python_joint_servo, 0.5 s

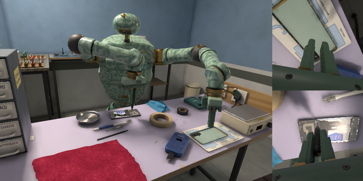R joints 127 6 -104 88 -101 95 -154, 527 25 90, 1 -1 -100, 40 -92 1, 11. L joints 127 34 -124 57 -92 85 59, 712 343 71, 13 2 -99, 91 -40 11, 12. Torso joints 140. Base. Camera 1282 -34 419, -94 9 -34, 8 100 5
right.servo_j([2.224, 0.102, -1.823, 1.539, -1.754, 1.650, -2.686])
right.gripper.move(0.011)
left.servo_j([2.214, 0.586, -2.166, 0.996, -1.611, 1.489, 1.028])
left.gripper.move(0.012)
torso.move(0.140)
base.move(0.000, 0.000, 0.000)

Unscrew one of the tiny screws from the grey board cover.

right.servo_j([2.223, 0.105, -1.798, 1.536, -1.772, 1.684, -2.170])
right.gripper.move(0.000)
left.servo_j([2.215, 0.587, -2.166, 0.998, -1.612, 1.489, 1.029])
